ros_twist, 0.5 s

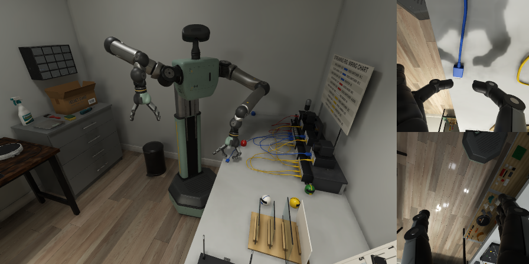R 269 -470 346, 0 0 -100, 42 91 0, 126, tips 0 -75 145, 23 74 147, 0 74 147, -23 74 147. L 497 -26 32, 12 -25 -96, 82 57 -4, 32, tips 0 26 129, 23 -102 129, 0 -24 130, -23 -102 130. Base. Camera 1271 -719 764, -76 45 -46, 52 85 -2

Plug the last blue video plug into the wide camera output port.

right_twist: {linear: {x: 0.000, y: 0.000, z: 0.000}, angular: {x: 0.00, y: 0.00, z: 0.00}}
right_gripper: {position: 0.126}
right_thumb: {thumb_x: 0.000, thumb_y: 0.000, thumb_z: 0.000}
right_index: {index_x: 0.000, index_y: 0.000, index_z: 0.000}
right_middle: {middle_x: 0.000, middle_y: 0.000, middle_z: 0.000}
right_ring: {ring_x: 0.000, ring_y: 0.000, ring_z: 0.000}
left_twist: {linear: {x: -0.017, y: -0.002, z: -0.024}, angular: {x: 0.00, y: 0.00, z: -0.04}}
left_gripper: {position: 0.032}
left_thumb: {thumb_x: 0.000, thumb_y: 0.000, thumb_z: 0.000}
left_index: {index_x: 0.000, index_y: 0.000, index_z: 0.000}
left_middle: {middle_x: 0.000, middle_y: 0.000, middle_z: 0.000}
left_ring: {ring_x: 0.000, ring_y: 0.000, ring_z: 0.000}
cmd_vel: {linear: {x: 0.000, y: 0.000}, angular: {z: 0.000}}
